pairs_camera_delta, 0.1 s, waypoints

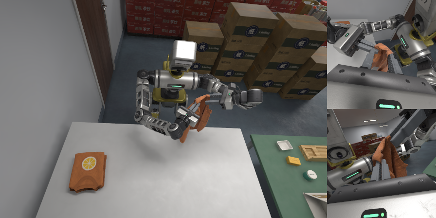R 180 -23 901, 60 -62 51, 80 51 -31, 4. L 234 -49 863, -80 2 60, 42 -69 59, 38. Base. Camera 1892, 10 -61 -78

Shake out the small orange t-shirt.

R: position x=-3 y=+1 z=-1 grip=+1 | L: position x=+24 y=+0 z=-19 rotation rx=+1.0 ry=-3.0 rz=-1.7 | base forward=+0 left=+0 turn_left=+0.0
